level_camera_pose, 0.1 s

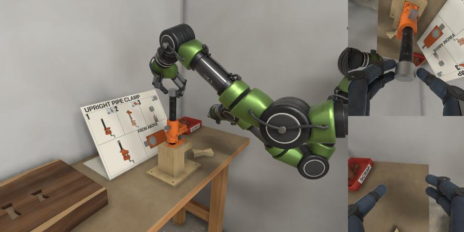R 238 367 1002, 35 53 77, 91 1 -41, 66, tips 0 -42 146, 12 41 147, -12 41 147. L -5 188 801, 23 79 56, -93 1 37, 35, tips 0 27 145, 12 -25 146, -12 -25 147. Base. Camera 528, 0 33 94, 100 -1 0
R560592500535553577591501459066t500500500i500500500m500500500 L499547450523579556407501537035t500500500i500500500m500500500 B500500500

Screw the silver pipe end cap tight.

R560592501534553577591501459066i500501500m500501500 L500547451487579560402500479037t500501500i500498500m500497500
